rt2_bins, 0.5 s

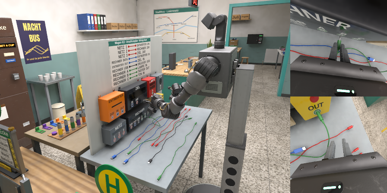R 502 -396 950, 31 -47 -82, -28 -88 39, 23. L 588 -44 920, 43 -14 -89, -1 -99 15, 10. Base. Camera -155 1329 1622, 47 -83 -32, -87 -48 -3

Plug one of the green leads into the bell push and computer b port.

0 128 128 128 128 128 128 201 146 128 128 128 128 128 254 128 128 128
